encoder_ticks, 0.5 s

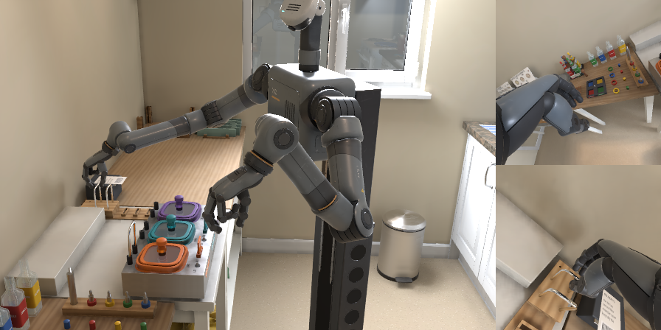R joints 26 51 -28 69 37 -49 35, 663 -487 987, 0 0 -100, 94 -33 0, 18, tips 17 29 124, 25 64 125, 6 64 125, -13 41 67. L joints 6 37 29 130 46 -107 7, 455 436 1240, 0 -1 -100, -100 -1 0, 36, tips 17 -20 124, 26 -73 124, 6 -73 124, -13 -40 67. Torso joints 843. Base. Camera 778 1390 1767, -33 -87 -36, -93 36 1
2349,2625,1733,2828,2471,1495,2449,18,17,29,124,25,64,125,6,64,125,-13,41,67,2115,2467,2382,3526,2573,836,2124,36,17,-20,124,26,-73,124,6,-73,124,-13,-40,67,843,0,0,2048

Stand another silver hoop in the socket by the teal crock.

2351,2620,1730,2819,2468,1501,2449,8,17,35,124,25,59,125,6,58,125,-13,40,66,2115,2467,2382,3526,2573,836,2124,37,16,-21,124,26,-73,124,6,-74,124,-13,-40,67,843,0,0,2048
